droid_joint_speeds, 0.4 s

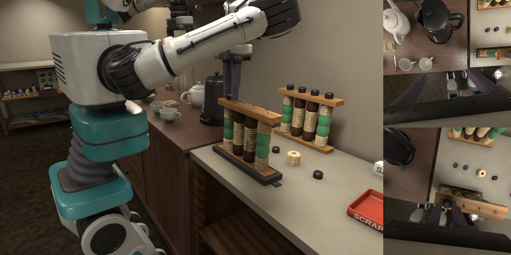R joints 117 37 -100 104 113 -92 67, 420 -145 224, 0 0 -100, -1 -100 0, 27. L joints 127 35 -96 99 123 -100 66, 400 141 314, 0 0 -100, 0 -100 0, 128. Torso joints 347. Base. Camera -153 -771 443, 51 78 -37, 83 -56 -2

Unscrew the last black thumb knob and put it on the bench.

[-0.17, 0.02, 0.22, 0.00, -0.11, -0.13, -2.14, 1.00, 0.00, 0.00, 0.00, 0.00, 0.00, 0.00, 0.00, 0.00, -0.001, 0.000, 0.000, 0.000]
